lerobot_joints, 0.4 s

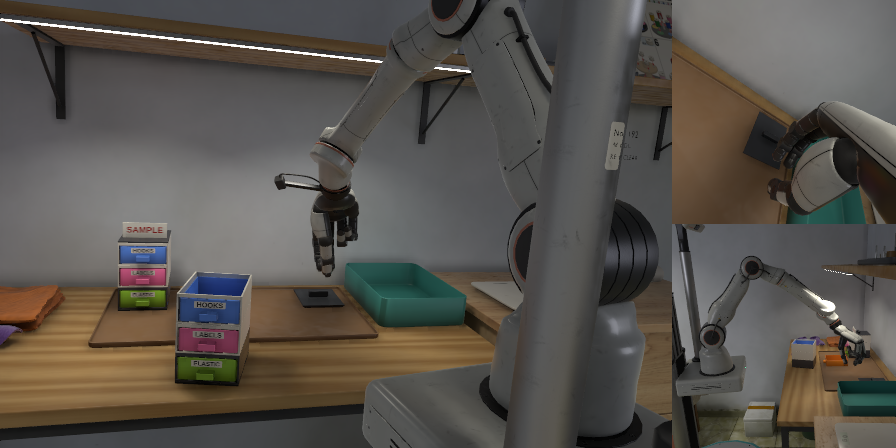R joints -5 28 99 -52 32 50, 730 3 125, -5 -9 -99, 94 -33 -2, 26, tips 21 43 176, 33 91 178, 9 90 178, -14 57 94, -30 56 84. Torso joints 507. Base. Camera -335 474 421, 90 -41 -17, -40 -91 7
{"j1.pos": -5.3, "j2.pos": 28.5, "j3.pos": 99.2, "j4.pos": -52.3, "j5.pos": 31.8, "j6.pos": 50.0, "grip.pos": 19, "thumb_x.pos": 21.2, "thumb_y.pos": 42.7, "thumb_z.pos": 176.4, "index_x.pos": 33.5, "index_y.pos": 90.5, "index_z.pos": 177.7, "middle_x.pos": 9.0, "middle_y.pos": 90.4, "middle_z.pos": 177.8, "ring_x.pos": -14.2, "ring_y.pos": 57.3, "ring_z.pos": 93.6, "little_x.pos": -29.9, "little_y.pos": 55.8, "little_z.pos": 84.4, "t1.pos": 506.9, "forward.pos": 0.0, "left.pos": 0.0, "turn_left.pos": 0.0}

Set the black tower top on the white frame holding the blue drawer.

{"j1.pos": -0.9, "j2.pos": 41.1, "j3.pos": 83.3, "j4.pos": -40.1, "j5.pos": 26.7, "j6.pos": 28.2, "grip.pos": 19, "thumb_x.pos": 21.3, "thumb_y.pos": 42.0, "thumb_z.pos": 176.5, "index_x.pos": 33.8, "index_y.pos": 90.8, "index_z.pos": 178.0, "middle_x.pos": 9.0, "middle_y.pos": 90.6, "middle_z.pos": 177.8, "ring_x.pos": -14.5, "ring_y.pos": 57.7, "ring_z.pos": 93.7, "little_x.pos": -29.4, "little_y.pos": 55.8, "little_z.pos": 84.5, "t1.pos": 506.9, "forward.pos": 0.0, "left.pos": 0.0, "turn_left.pos": 0.0}
